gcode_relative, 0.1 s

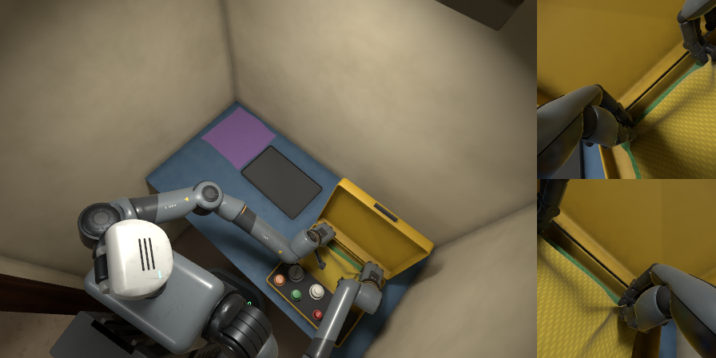R 427 -484 37, 1 1 -100, 99 -11 1, 0, tips 17 43 122, 24 58 125, 6 54 123, -14 43 56. L 463 -297 50, 0 0 -100, -93 36 0, 0, tips 17 -42 124, 24 -55 125, 6 -50 125, -14 -43 56. Camera 102 -263 1261, 37 21 -91, 50 -87 0

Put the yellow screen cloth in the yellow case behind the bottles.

T1 G91 G1 X-0.4 Y0.1 Z-0.1
